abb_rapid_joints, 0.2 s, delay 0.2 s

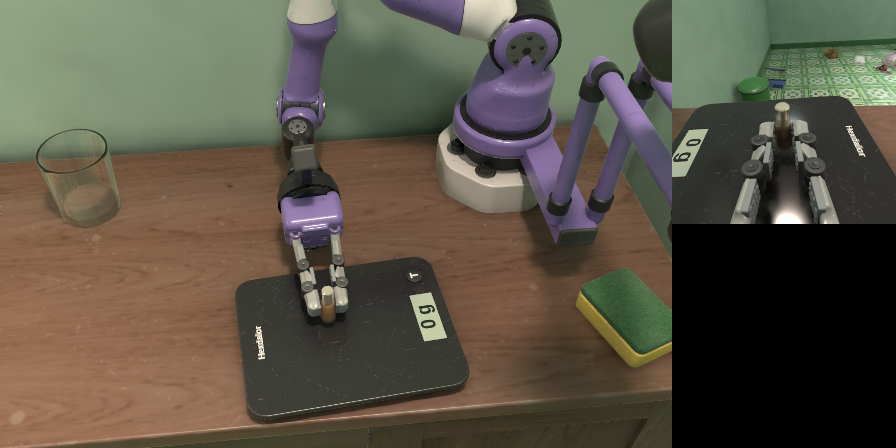R joints 8 61 117 -79 12 90, 235 220 49, -7 98 -20, 100 7 -1, 14. Camera 267 673 623, -6 -69 -72, -100 10 0
MoveAbsJ [7.9,61.2,117.0,-78.7,12.1,89.8], vmax, fine, tool0;
g_MoveTo 14.3;

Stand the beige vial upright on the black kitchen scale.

MoveAbsJ [8.2,63.2,116.4,-79.7,11.8,88.2], vmax, fine, tool0;
g_MoveTo 0.0;
